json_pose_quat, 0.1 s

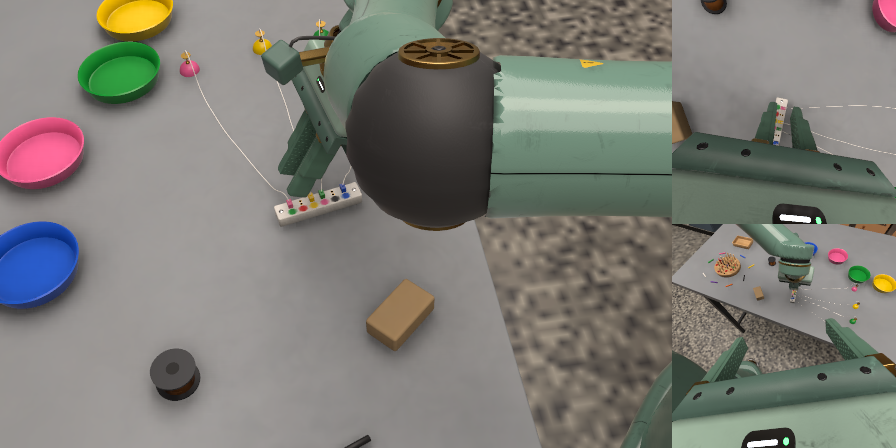R 402 -2 289, 31 69 -65, 95 -28 15, 110. L 581 270 57, 30 42 -86, 81 -59 0, 20. Camera 224 652 623, 40 -48 -78, -82 -57 -7
{"right": {"position": [0.402, -0.002, 0.289], "rotation": [0.189, -0.710, -0.567, -0.371], "gripper": 0.110}, "left": {"position": [0.581, 0.270, 0.057], "rotation": [0.122, -0.859, -0.436, -0.239], "gripper": 0.020}}

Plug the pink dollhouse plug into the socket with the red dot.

{"left": {"position": [0.586, 0.277, 0.047], "rotation": [0.121, -0.860, -0.434, -0.239]}}
